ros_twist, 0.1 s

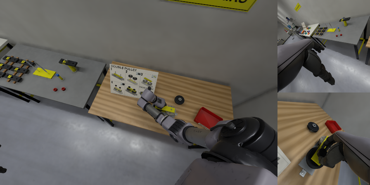R 334 -396 972, 0 0 -100, -76 -65 0, 31, tips 16 29 122, 23 74 125, 5 76 124, -11 40 64, -27 37 58. L 592 425 1312, 0 0 -100, -100 0 0, 96, tips 15 12 123, 26 -105 124, 5 -106 125, -16 -106 122, -40 -102 103. Base. Camera 205 -43 1882, 32 -30 -90, -69 -73 0

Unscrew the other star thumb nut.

right_twist: {linear: {x: 0.000, y: 0.000, z: 0.000}, angular: {x: -0.04, y: -0.01, z: 2.10}}
right_gripper: {position: 0.015}
right_thumb: {thumb_x: 0.000, thumb_y: 0.013, thumb_z: -0.006}
right_index: {index_x: -0.001, index_y: -0.016, index_z: -0.003}
right_middle: {middle_x: 0.000, middle_y: -0.020, middle_z: -0.002}
right_ring: {ring_x: 0.000, ring_y: 0.000, ring_z: -0.019}
right_little: {little_x: 0.000, little_y: 0.000, little_z: -0.010}
left_twist: {linear: {x: 0.000, y: 0.000, z: 0.000}, angular: {x: 0.00, y: 0.00, z: 0.00}}
left_gripper: {position: 0.096}
left_thumb: {thumb_x: 0.000, thumb_y: 0.000, thumb_z: 0.000}
left_index: {index_x: 0.000, index_y: 0.000, index_z: 0.000}
left_middle: {middle_x: 0.000, middle_y: 0.000, middle_z: 0.000}
left_ring: {ring_x: 0.000, ring_y: 0.000, ring_z: 0.000}
left_little: {little_x: 0.000, little_y: 0.000, little_z: 0.000}
cmd_vel: {linear: {x: 0.000, y: 0.000}, angular: {z: 0.00}}
